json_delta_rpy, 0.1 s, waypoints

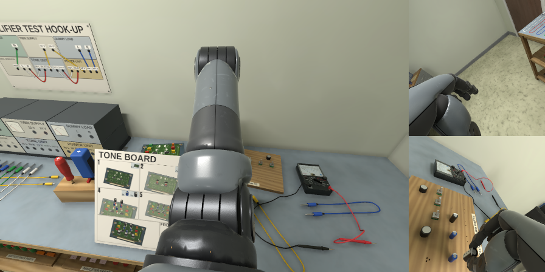R 44 -687 87, -4 1 -100, -76 64 4, 2, tips 16 33 123, 25 59 125, 6 45 64, -14 43 56. L 556 242 384, 0 0 -100, -100 0 0, 96, tips 17 13 122, 29 -106 123, 6 -107 125, -18 -107 121. Base. Head -83 35. Camera 61 -87 608, 10 -81 -58, -99 -12 0

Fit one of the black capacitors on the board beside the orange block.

{"right": {"position": {"x": 32.2, "y": -5.7, "z": -0.4}, "rotation": {"roll": 0.1, "pitch": 0.5, "yaw": 13.0}, "grip": 0.00, "thumb": {"thumb_x": 2.6, "thumb_y": 10.7, "thumb_z": -2.9}, "index": {"index_x": -1.0, "index_y": -9.0, "index_z": -3.0}, "middle": {"middle_x": 0.0, "middle_y": 0.0, "middle_z": 0.5}, "ring": {"ring_x": 0.2, "ring_y": -0.9, "ring_z": 0.8}}, "left": {"position": {"x": -0.2, "y": 0.1, "z": -0.1}}, "head": {"pan": 1.0, "tilt": 0.0}}
